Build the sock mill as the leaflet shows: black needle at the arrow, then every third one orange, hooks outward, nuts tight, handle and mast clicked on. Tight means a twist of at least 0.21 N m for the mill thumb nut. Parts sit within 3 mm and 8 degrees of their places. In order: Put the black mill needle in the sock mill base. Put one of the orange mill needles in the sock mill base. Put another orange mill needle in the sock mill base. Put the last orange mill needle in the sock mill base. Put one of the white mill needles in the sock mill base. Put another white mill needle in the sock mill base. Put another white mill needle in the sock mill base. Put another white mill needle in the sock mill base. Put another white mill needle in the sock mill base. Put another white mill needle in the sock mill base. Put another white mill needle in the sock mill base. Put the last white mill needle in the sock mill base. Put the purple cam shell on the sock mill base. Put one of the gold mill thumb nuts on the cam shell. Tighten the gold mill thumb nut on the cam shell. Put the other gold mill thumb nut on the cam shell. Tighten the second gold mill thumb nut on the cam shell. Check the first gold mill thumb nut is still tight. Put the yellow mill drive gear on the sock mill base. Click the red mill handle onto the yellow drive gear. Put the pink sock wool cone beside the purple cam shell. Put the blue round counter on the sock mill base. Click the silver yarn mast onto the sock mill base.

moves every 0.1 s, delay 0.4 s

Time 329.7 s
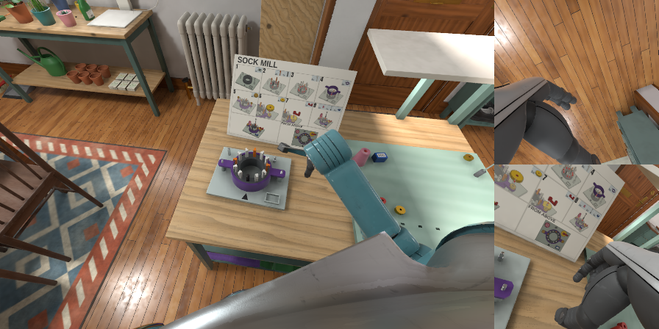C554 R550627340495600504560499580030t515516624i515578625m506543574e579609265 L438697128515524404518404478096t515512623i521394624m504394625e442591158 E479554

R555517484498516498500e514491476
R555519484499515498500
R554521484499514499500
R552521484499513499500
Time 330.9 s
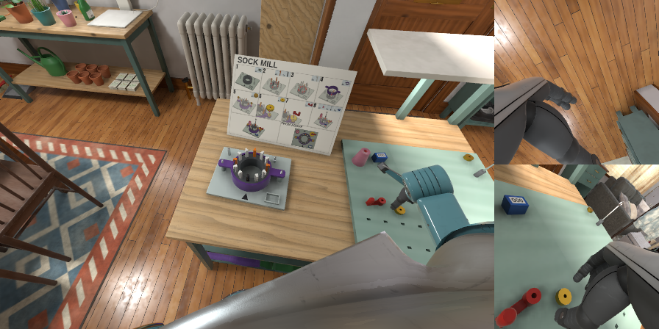C554 R616646320500600500593501537030t515516624i515578625m506543574e594600237 L438697128515524404518404478096t515512623i521394624m504394625e442591158 E479554

hold
hold
hold
R499500500
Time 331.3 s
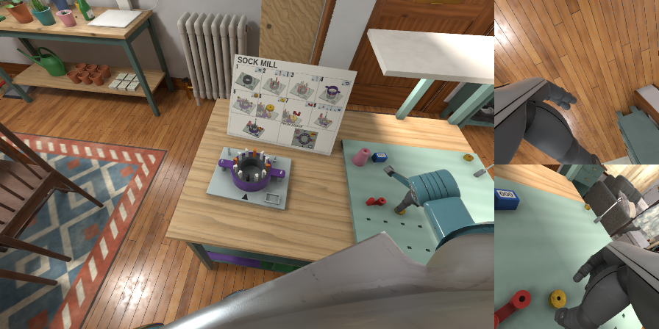C554 R619647319500600500593500536030t515516624i515578625m506543574e595599236 L438697128515524404518404478096t515512623i521394624m504394625e442591158 E479554

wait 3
R500506501500499500500
R500512502
R500515502
R501515500
R501512500
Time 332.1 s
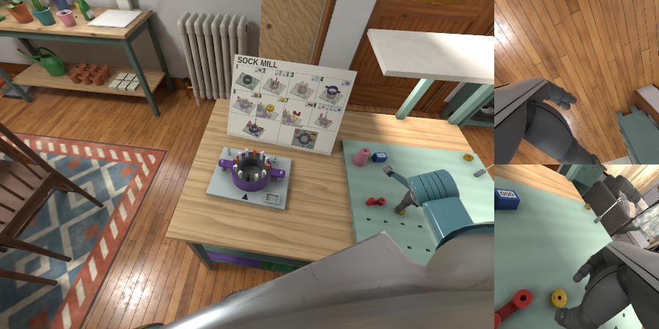C554 R619647319500600500593500536030t515516624i515578625m506543574e594600236 L437697128515524404518404478096t515512623i521394624m504394625e442591158 E479554

R500509500
hold
hold
R500500500
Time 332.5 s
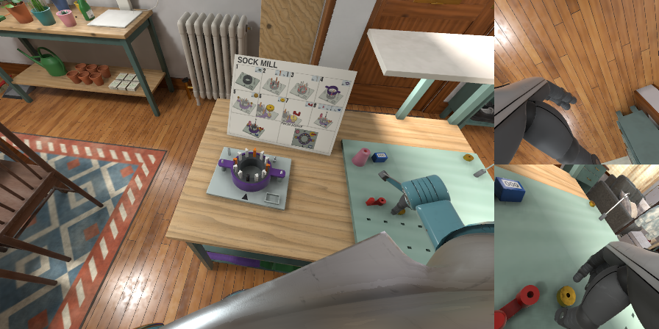C554 R619653320500600500593500537030t515516624i515578625m506543574e593601237 L438697128515524404518404478096t515512623i521394624m504394625e442591158 E479554

hold
Rt500503500i500497500
Rt500505500i500495500
hold
Rt500504500i500495500
Rt500503500i500495500
Rt500503500i500495500
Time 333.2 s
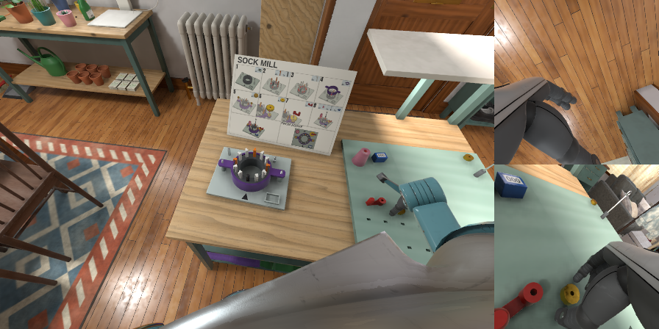C554 R619655320500600500593500537028t515517624i515577625m506543574e592601237 L438697128515524404518404478096t515512623i521394624m504394625e442591158 E479554

Rt500503500i500495500
Rt500503500i500495500
Rt500503500i500495500
Rt500503500i500495500
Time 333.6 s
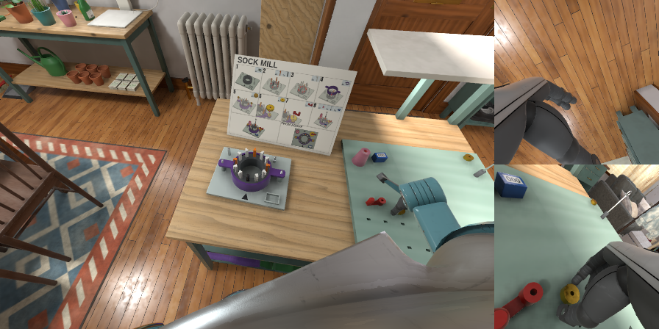C554 R619655320500600500593500537021t515522624i515571625m506543574e592601237 L438697128515524404518404478096t515512623i521394624m504394625e442591158 E479554

Rt500504500i500495500
Ri500499500
Rt500502500i500496499
Rt500506499i501492498m500500498
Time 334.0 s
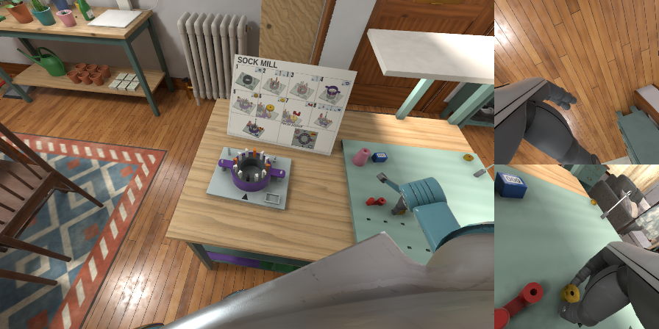C554 R619655320500600500593500537015t516525624i516566626m506543574e592601237 L438697128515524404518404478096t515512623i521394624m504394625e442591158 E479554

Rt500510497i501488496m500500497
Rt501511497m500500497
Rt501513497i502488496m500500497
Rm500500497
Rm500500497
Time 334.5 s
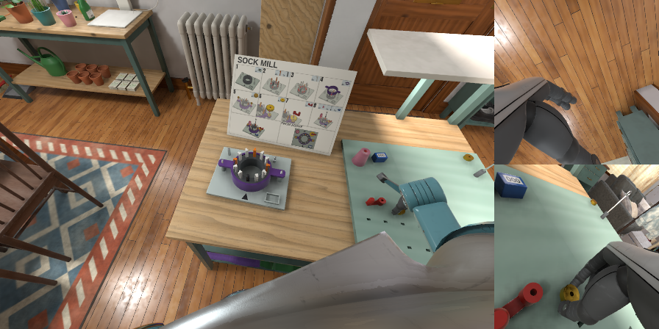C554 R619655320500600500593500537012t515526624i516563626m506543573e592601237 L438697128515524404518404478096t515512623i521394624m504394625e442591158 E479554

Rm500500497
hold
R500498500m500500497
R499489500
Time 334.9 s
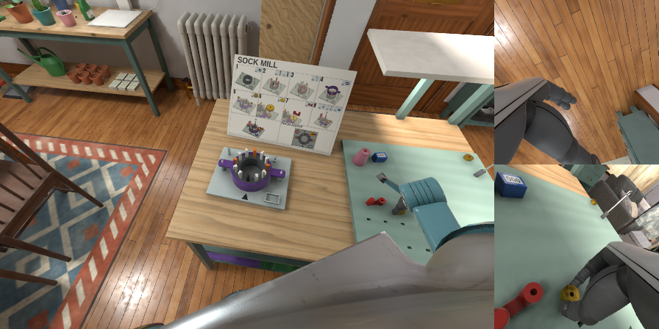C554 R619655320500600500593500537011t515526624i516562625m506544570e592601237 L437697128515524404518404478096t515512623i521394624m504394625e442591158 E479554

R496478501500499500500m500500497e507496499
R486470504500498500500e506497502
R474467507500496500500e503500507
R460469512500493500500m500501498e499503512
R449475515499489500500e497506517
